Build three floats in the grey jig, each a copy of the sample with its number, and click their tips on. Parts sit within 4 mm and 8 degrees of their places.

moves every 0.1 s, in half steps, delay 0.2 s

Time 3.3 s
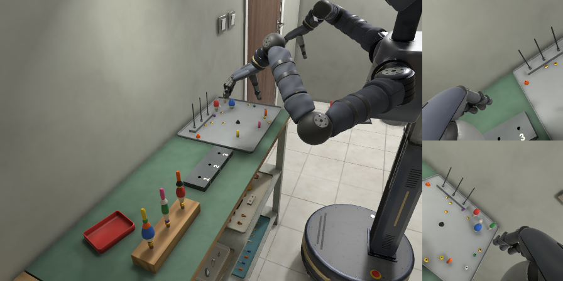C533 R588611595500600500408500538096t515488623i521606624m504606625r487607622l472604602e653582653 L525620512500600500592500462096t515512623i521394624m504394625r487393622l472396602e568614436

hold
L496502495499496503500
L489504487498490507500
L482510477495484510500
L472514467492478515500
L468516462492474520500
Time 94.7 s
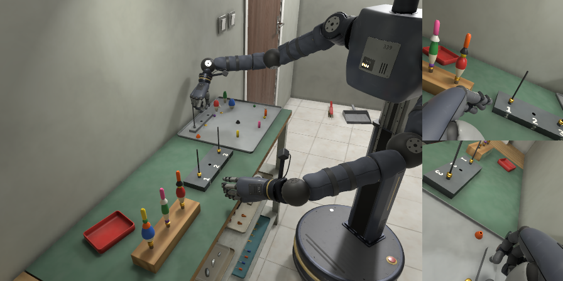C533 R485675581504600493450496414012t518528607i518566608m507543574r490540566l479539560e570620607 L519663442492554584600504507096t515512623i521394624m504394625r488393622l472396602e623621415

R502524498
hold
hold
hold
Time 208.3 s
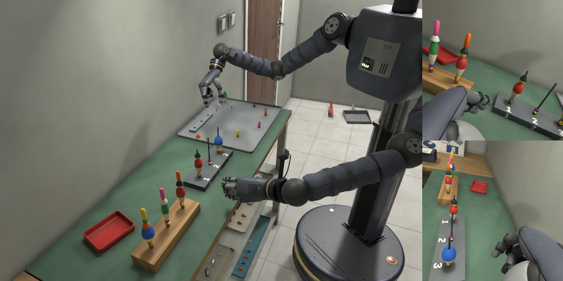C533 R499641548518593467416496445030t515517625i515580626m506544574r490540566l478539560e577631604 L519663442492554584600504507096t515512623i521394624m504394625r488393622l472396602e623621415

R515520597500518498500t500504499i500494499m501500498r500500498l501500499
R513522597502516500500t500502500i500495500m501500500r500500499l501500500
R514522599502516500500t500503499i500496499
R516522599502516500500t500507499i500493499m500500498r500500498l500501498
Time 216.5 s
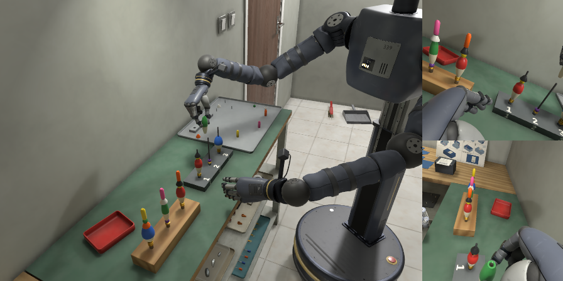C533 R488639496523593471426497433008t515531625i515562625m507545562r490543555l478542551e557624566 L519663442492554584600504507096t515512623i521394624m504394625r488393622l472396602e623621415

R509508492
R504510497
R502512500
R500512500
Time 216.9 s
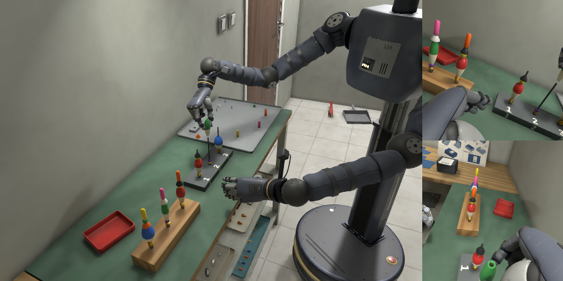C533 R490640494523593471426497433008t515531625i515562625m507545562r490543555l478542551e558625566 L519663442492554584600504507096t515512623i521394624m504394625r488393622l472396602e623621415

R500512500
R500514500
R500522500
R500532500
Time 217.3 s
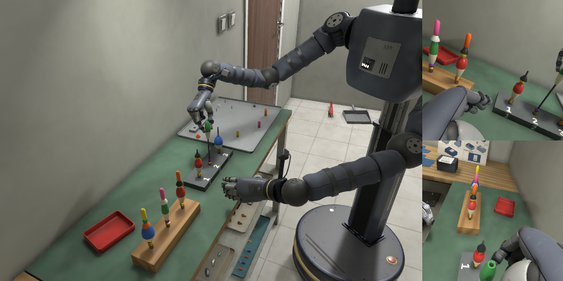C533 R490643494523593471426497433008t515531625i515562625m507545562r490543555l478542551e558626566 L519663442492554584600504507096t515512623i521394624m504394625r488393622l472396602e623621415

R500548502
R500562502
R500570500
R500570500
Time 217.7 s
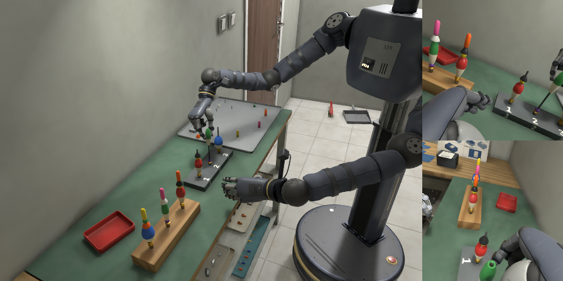C533 R490654494524593471426498433008t515531625i515562625m507545562r490543555l478542551e561630566 L519663442492554584600504507096t515512623i521394624m504394625r488393622l472396602e623621415

R500556500
R500538500
R500518500
hold
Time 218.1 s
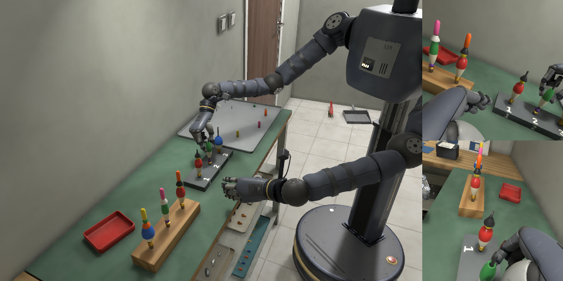C533 R490666494524593471426498433008t515531625i515562625m507545562r490543555l478542551e563633565 L519663442492554584600504507096t515512623i521394624m504394625r488393622l472396602e623621415

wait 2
Rt501505499i501496499
Rt500501500i500499500
Rt500498500i500501500
Rt500497500i500502500
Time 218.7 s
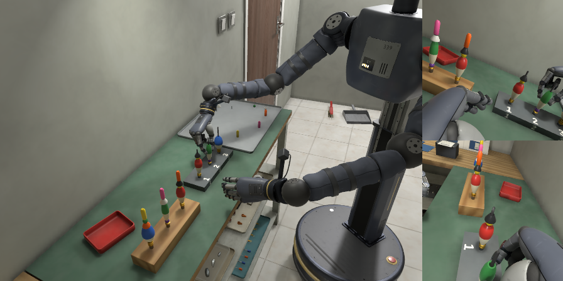C533 R490667494523593471426497433009t515530625i515563626m507545562r490543555l478542551e564633565 L519663442492554584600504507096t515512623i521394624m504394625r488393622l472396602e623621415

Rt500496500i500504500
Rt500493500i500507500m500500502r500499502l500499501
Rt500495500m500499507r501496504l501497503
Rm500499508r500499505l500499504
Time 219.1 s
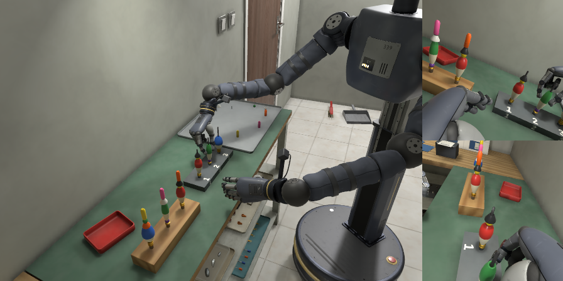C533 R490667494523593471426497433014t515526625i515566626m507545563r490543556l478542551e564633565 L519663442492554584600504507096t515512623i521394624m504394625r488393622l472396602e623621415

Rm499499507r500499503l501499503
Rm499500505r500501504l500501504
Rm500500502r500500504l501499504
Rt500501500m500500502l501499504
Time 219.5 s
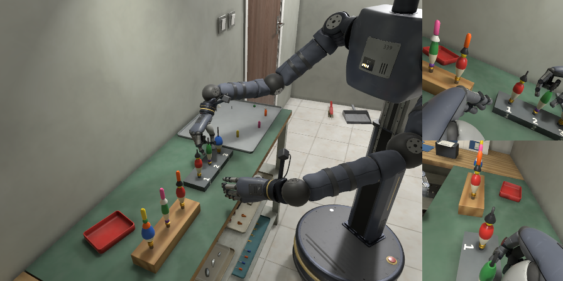C533 R490667494523593471426497433020t515522625i515571626m506543571r490541561l478540555e564633565 L519663442492554584600504507096t515512623i521394624m504394625r488393622l472396602e623621415

R498490502r500500502
R495476507
R490460514r500499501
R487448517r500499501
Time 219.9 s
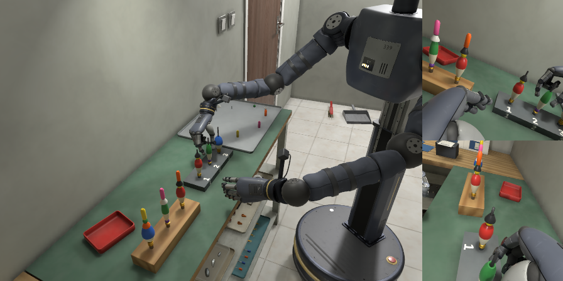C533 R490665495523593471426497433019t515523625i515572626m506543574r490541565l479539559e563632565 L519663442492554584600504507096t515512623i521394624m504394625r488393622l472396602e623621415

R490444524
R496444533500502500500
R505444548502508502500
R515444562502512502500
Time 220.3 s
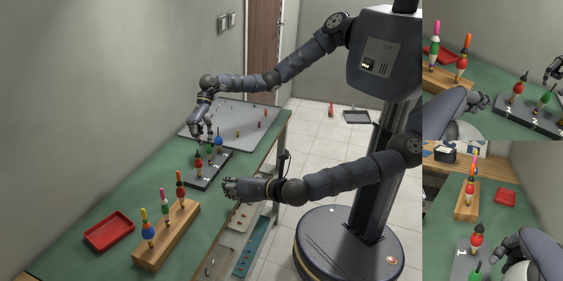C533 R487654499523593471426497433019t515523625i515572626m506543574r490540566l479539560e560629569 L519663442492554584600504507096t515512623i521394624m504394625r488393622l472396602e623621415

R521446571500514500500
R521448571502514500500
R517456560502510502500
R512468543502508500500
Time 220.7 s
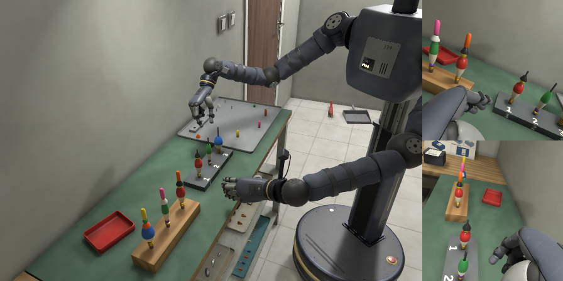C533 R491642514519593470420497440019t515523625i515571626m506543574r490540566l479539560e563629582 L519663442492554584600504507096t515512623i521394624m504394625r488393622l472396602e623621415

R506482523
R504494509
R500498502500500500500
hold
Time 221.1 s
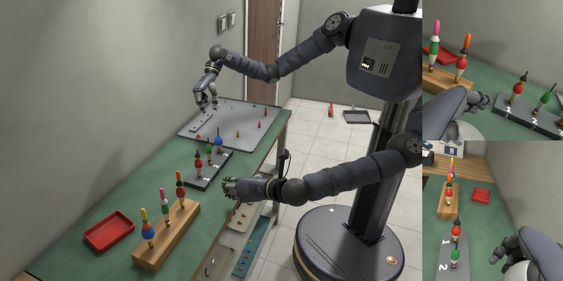C533 R493636522517594470417497445019t515523625i515571626m506543574r490540566l479539560e564628587 L519663442492554584600504507096t515512623i521394624m504394625r488393622l472396602e623621415

hold
Rt500499500i500501500
Rt500491501i499510501
Rt500479501i499522501
Rt500471499i500527499
Rt500474497i501522497
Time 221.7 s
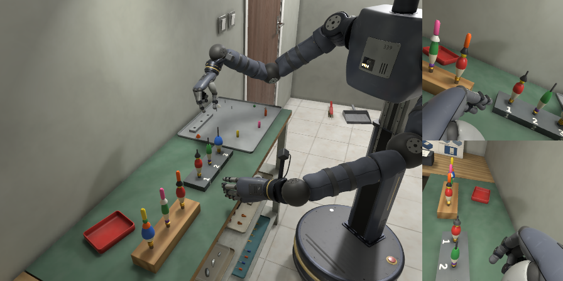C533 R493636522517594470417497445028t515518626i515578627m506543574r490540566l479539560e564628587 L519663442492554584600504507096t515512623i521394624m504394625r488393622l472396602e623621415

Ri501512497
hold
hold
hold
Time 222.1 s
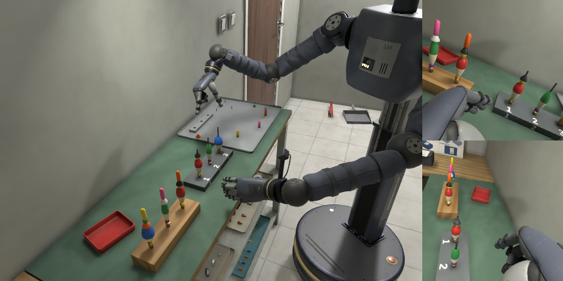C533 R493636522517594470417497445070t515489623i515604624m506543574r490540566l479539560e564628587 L519663442492554584600504507096t515512623i521394624m504394625r488393622l472396602e623621415

R504506520500504500500t500508502i500492502
R506514544502506502500t500512502i500489502
R508522568502510502500t500514501i500488501e534514541
R510530588502514500500t500511497i500489494
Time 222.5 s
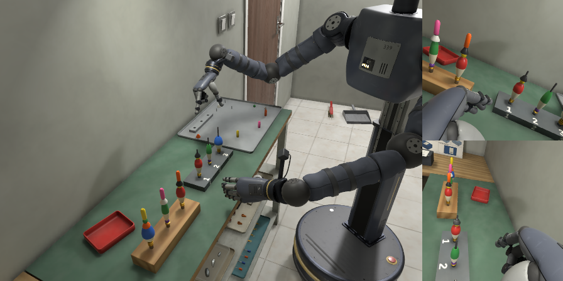C533 R493637525516594470416497446065t515492624i515600625m506543574r490540566l479539560e567629590 L519663442492554584600504507096t515512623i521394624m504394625r488393622l472396602e623621415

R511534596502516500500t500509492i500490490
R511532596502514502500t500511485i500488483
R511532596504514501500t501509485i501490487
R511532596504516501500t501511490i501490493
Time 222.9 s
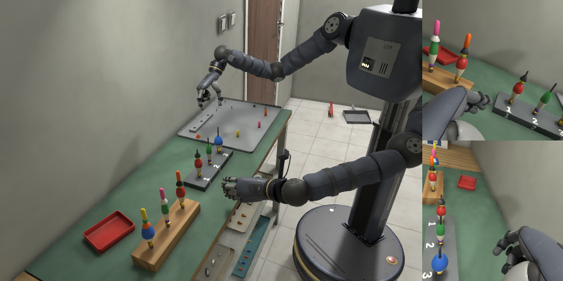C533 R495643544512594470411497455040t515508619i516583618m506543574r490540566l479539560e577632602 L519663442492554584600504507096t515512623i521394624m504394625r488393622l472396602e623621416

R511534596504516499500t500504498i500501501
R511534596504516499500t500504498i500499499m500500498r500500498l500501499
R511534596504516501500t501504499i501496499m500500501r500500501l500501500
R511534596504516501500t501504499i501494499m500500501r500500501
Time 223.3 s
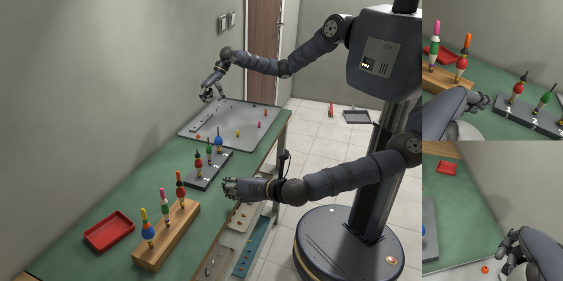C533 R497651565508595471406498466026t516519608i516575609m506543574r490540566l479539560e588632612 L519663442492554584600504507096t515512623i521394624m504394625r488393622l472396602e623621415

R511534596504514501500l500500501
R511534596504514501500e537508512
R511534596502516500500t500501500
R511534596502516500500t500500499i500498499m500500499r500500499l500500499
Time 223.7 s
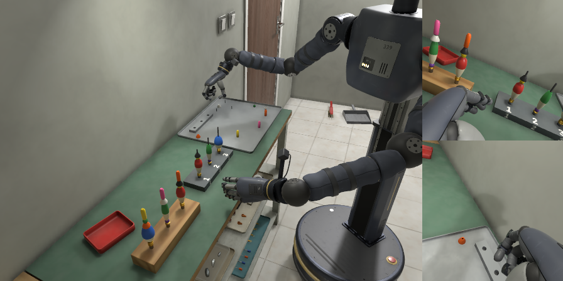C533 R499658587504596473403497478019t517523607i517570608m506543574r490540566l479539560e598633617 L519663442492554584600504507096t515512623i521394624m504394625r488393622l472396602e623621415

R509532596504516501500t500502499i501496499m500500497r500500497l500500498
R511532596504516501500t500501500i500501500m500501500r499500500l501500500
R511534594504516501500m500500501r500500501
R511536594504516501500i499502501
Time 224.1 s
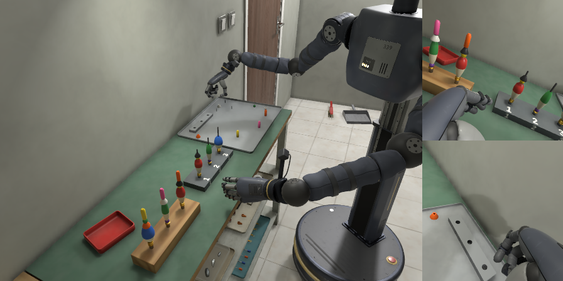C533 R502666609500597474401497490016t517524606i518567607m506543573r490540564l478539559e604633619 L519663442492554584600504507096t515512623i521394624m504394625r488393622l472396602e623621415

R507542586504514501500
R507550574504512499500
R504550544502508500500
R501540516502504502500
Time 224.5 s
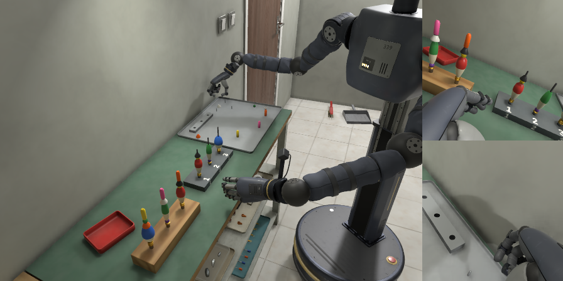C533 R504675629497597476400497501017t517525606i517570608m506543574r490540566l479539560e605633620 L519663442492554584600504507096t515512623i521394624m504394625r488393622l472396602e623621415

R500524502
hold
hold
hold
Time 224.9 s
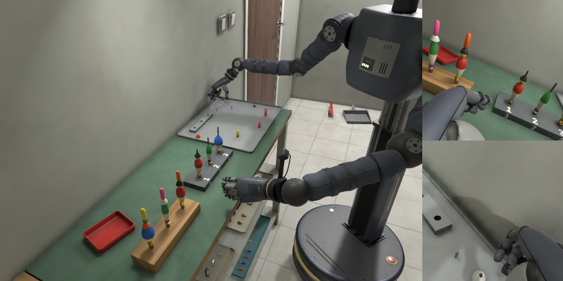C533 R504682633496597477400496504017t517525606i517570608m506543574r490540566l479539560e604634618 L519663442492554584600504507096t515512623i521394624m504394625r488393622l472396602e623621415

R499512496
R500524490
R500530490
R498530490
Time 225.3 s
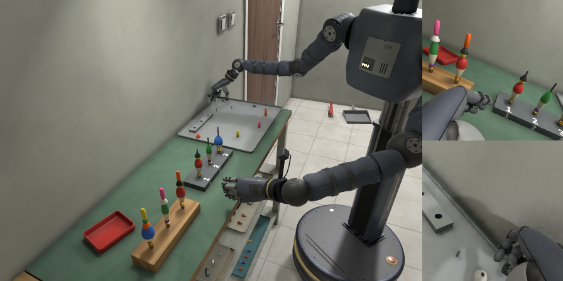C533 R504685632496597478400496504017t517525606i517570608m506543574r490540566l479539560e604635617 L519663442492554584600504507096t515512623i521394624m504394625r488393622l472396602e623621415

R499526494
R500518498
R500508498
hold
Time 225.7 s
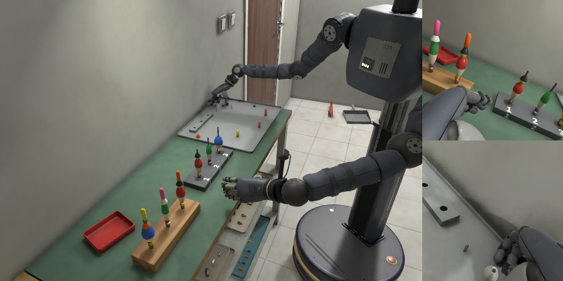C533 R503690631496597478400496504017t517525606i517570608m506543574r490540566l479539560e604637615 L519663442492554584600504507096t515512623i521394624m504394625r488393622l472396602e623621415

hold
R500504500t501504501i501496500
Rt501505500i501495500
Ri501495500
Ri500495500
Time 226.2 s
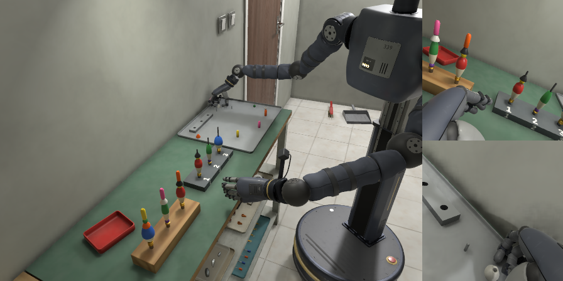C533 R504690631496597478400496504015t517525606i517567608m506543574r490540566l479539560e604637615 L519663442492554584600504507096t515512623i521394624m504394625r488393622l472396602e623621416

Ri500495500 L498500500
Rt500502501i501495500
Rt500503501i501495500
Rt499500500i500499499
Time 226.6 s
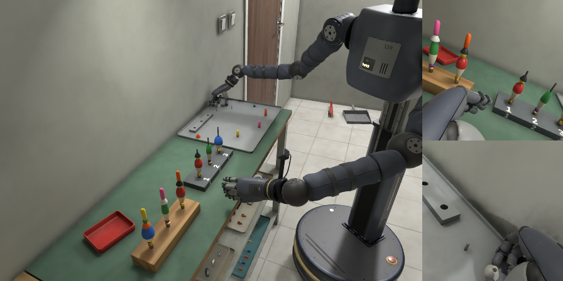C533 R504691631496597478400496504009t518529606i518561608m506543574r490540566l479539560e604637615 L519663442492554584600504507096t515512623i521394624m504394625r488393622l472396602e623621415

Rt500503498i500497497m500500498r500500498l500500498
Ri500496497m500500497r500500497
R500502500t500504498i501495498m500500497r500500497l500500497
R500496500m500500497r500500497
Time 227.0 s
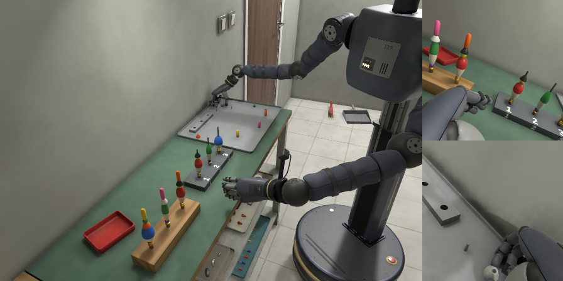C533 R504690630496597478400496504008t518529606i518561608m506543573r490540565l479539559e603637615 L519663442492554584600504507096t515512623i521394624m504394625r488393622l472396602e623621415

R500486498m500500497r500500497l501500498
R500474498t500501499i501495498m500500497r500500497l500501498
R499464494r500501498
R496460466500494500500
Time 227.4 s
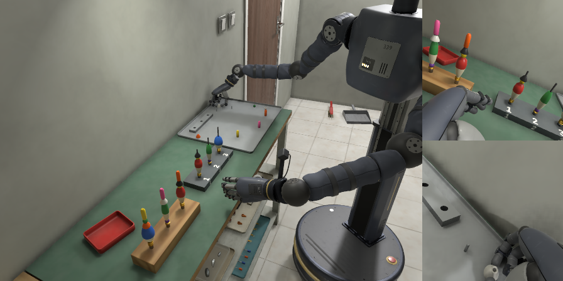C533 R503689630496597478400496504008t518530607i518562609m506543569r490540561l479540556e604636616 L519663442492554584600504507096t515512623i521394624m504394625r488393622l472396602e623621415

R490460435500488500500i500496498
R486464413500486498500r500501500
R482468402500484500500
R484470399500482500500
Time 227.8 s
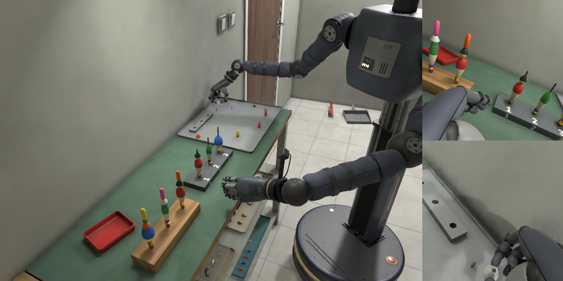C533 R502680620497597478400496498008t518530607i518561609m506543567r490541560l478540555e605636616 L519663442492554584600504507096t515512623i521394624m504394625r488393622l472396602e623621415

R486470399498482500500t500502498i501495498
R484468399498482500500t500503498l500500499
R484470399500482500500m500501499r499500499
R484470401500482500500t499502498i500496498
